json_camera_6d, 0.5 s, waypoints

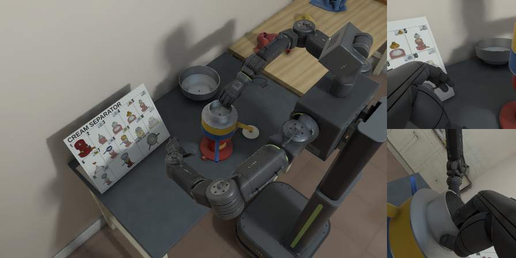R 144 -97 1409, -32 66 68, -60 42 -68, 0, tips 13 31 104, 17 43 105, 4 42 104, -10 47 101, -23 55 92. L -46 77 1414, 39 11 91, 58 74 -34, 64, tips 13 -1 104, 19 -78 105, 5 -78 105, -8 -34 56, -18 -32 50. Base. Camera 2117, 0 -60 -80
{"right": {"position": [0.144, -0.097, 1.409], "rotation": [0.732, 0.630, -0.259, -0.600, 0.416, -0.684], "gripper": 0.000, "thumb": [0.013, 0.031, 0.104], "index": [0.017, 0.043, 0.105], "middle": [0.004, 0.042, 0.104], "ring": [-0.010, 0.047, 0.101], "little": [-0.023, 0.055, 0.092]}, "left": {"position": [-0.046, 0.077, 1.414], "rotation": [0.714, -0.662, -0.227, 0.578, 0.741, -0.341], "gripper": 0.064, "thumb": [0.013, -0.001, 0.104], "index": [0.019, -0.078, 0.105], "middle": [0.005, -0.078, 0.105], "ring": [-0.008, -0.034, 0.056], "little": [-0.018, -0.032, 0.050]}, "base": [0.000, 0.000, 0.000]}

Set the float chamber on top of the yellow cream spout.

{"right": {"position": [0.144, -0.098, 1.409], "rotation": [0.731, 0.631, -0.259, -0.599, 0.412, -0.687], "gripper": 0.007, "thumb": [0.013, 0.027, 0.104], "index": [0.015, 0.048, 0.106], "middle": [0.004, 0.048, 0.104], "ring": [-0.010, 0.052, 0.101], "little": [-0.024, 0.061, 0.092]}, "left": {"position": [-0.045, 0.076, 1.414], "rotation": [0.711, -0.665, -0.229, 0.579, 0.739, -0.346], "gripper": 0.064, "thumb": [0.012, -0.001, 0.104], "index": [0.020, -0.078, 0.105], "middle": [0.005, -0.078, 0.105], "ring": [-0.008, -0.034, 0.055], "little": [-0.018, -0.032, 0.050]}, "base": [0.000, 0.000, 0.000]}
